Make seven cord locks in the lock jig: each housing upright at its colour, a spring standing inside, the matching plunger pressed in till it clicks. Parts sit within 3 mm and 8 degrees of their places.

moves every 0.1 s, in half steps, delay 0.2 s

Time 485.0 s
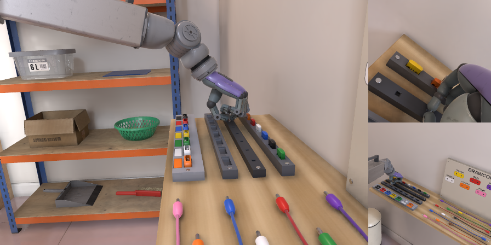C516 R524548419497600500600503493000t518538604i519555603m507535583r492530575l482532567e476490407

Rr500500499
Rt500498500i500502500r500500499
Rt500498500
Rt500498500i499503500m500500501l500500501
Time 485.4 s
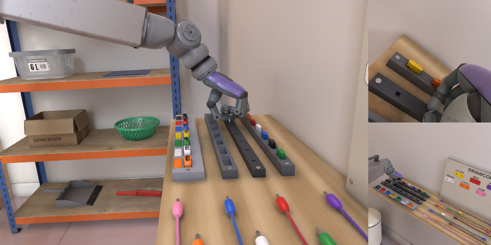C516 R524548419497600500600503493000t517538604i519556604m507535583r492530576l483532567e476490407

Rm500501502r500500501l500500502
Rt500501500m500501503r500501502
Rt500501500i500501500l500501502
R498494499m500500502l500501502
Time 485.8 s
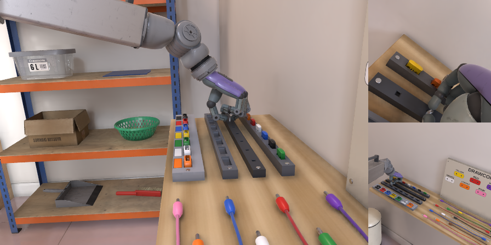C516 R524548419497600500600503493000t517535604i519558604m507535583r492530576l482532567e476490407

R500486500l500501502
R499480497
R499478493
R497482492l500500501
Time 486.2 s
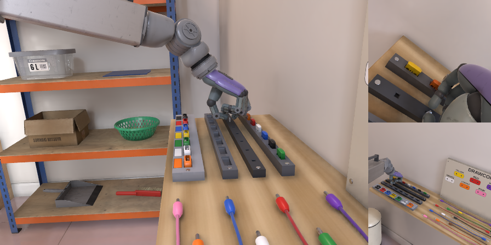C516 R524547420497600500600503493000t517536604i519559604m507536586r492531578l482532570e476490407

hold
hold
hold
R499496497502512510500t500501500i500499500
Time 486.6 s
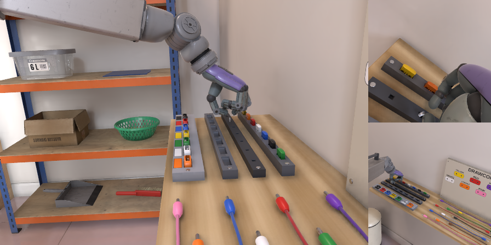C516 R524544419497600500600503493000t518536604i519559604m507536586r492532578l482532570e475487407

R500498500505522521500m500500499r500499499l501500499
R500498500507530526500m500500501r499500500l500500501
R500498500507530526500t500501500m500500499r500500499l501500500
R500498500505530525500m500500501r499500500l500500501
